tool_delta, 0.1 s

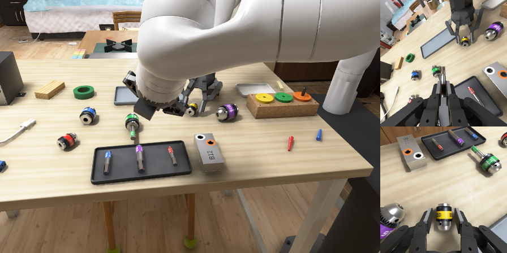R 29 385 689, -23 79 -57, -95 -5 31, 42. L -63 274 489, -17 68 71, 88 43 -20, 9. Camera 413, 3 56 83, 100 -5 0

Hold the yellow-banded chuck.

R500500500499500500460 L550507506504507524492
